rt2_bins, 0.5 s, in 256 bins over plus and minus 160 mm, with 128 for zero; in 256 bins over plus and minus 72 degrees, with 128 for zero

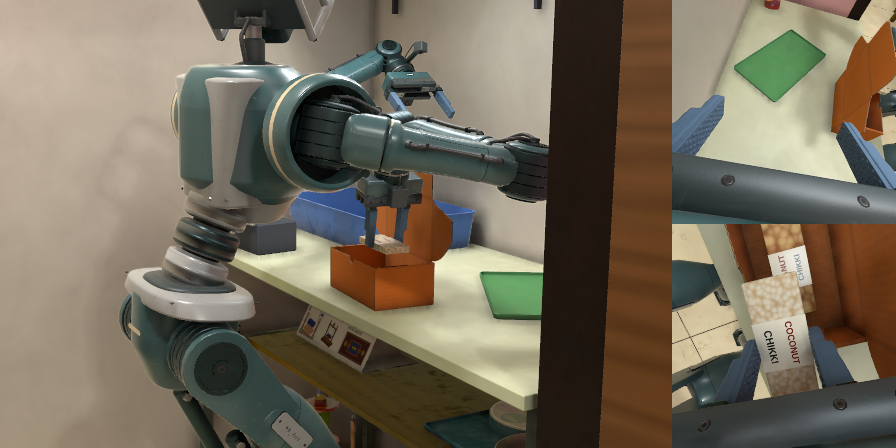R 275 -24 869, 3 21 -98, 99 -11 0, 47. L 577 296 1068, 0 -82 -58, -100 0 0, 110. Base. Camera -660 -1556 1231, 47 86 -18, 88 -48 0

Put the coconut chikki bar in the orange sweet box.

0 128 129 124 128 128 130 164 128 128 128 128 128 128 0 128 128 128
